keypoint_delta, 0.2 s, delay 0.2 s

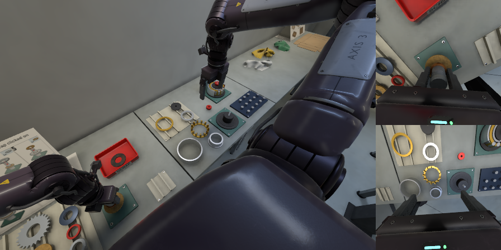R 108 392 500, 0 100 0, 75 0 66, 110. L -293 589 92, 0 100 0, 100 0 7, 40. Base. Camera 674, 0 79 61, 100 0 0

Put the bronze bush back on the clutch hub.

R500500500501501500501501500 L500515500516499501484499499 B500500500
